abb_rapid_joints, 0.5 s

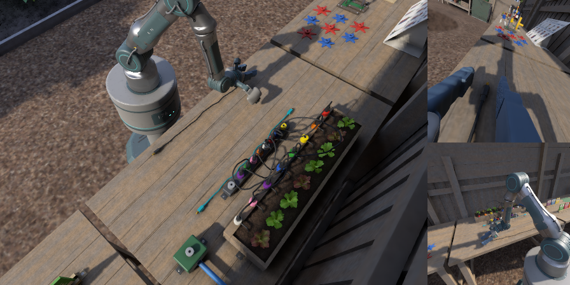R joints -28 35 132 112 61 7, 374 406 45, 0 91 -40, 99 4 10, 48. Torso joints 66. Base. Camera 944 -373 987, -38 34 -86, 68 73 -1
MoveAbsJ [-27.6,34.7,132.4,111.9,60.8,6.8], vmax, fine, tool0;
g_MoveTo 47.9;
Set_torso [65.7];
Set_base [0.0,0.0,0.0];

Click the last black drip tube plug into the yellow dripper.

MoveAbsJ [-27.9,35.3,133.6,113.1,61.4,5.0], vmax, fine, tool0;
g_MoveTo 22.9;
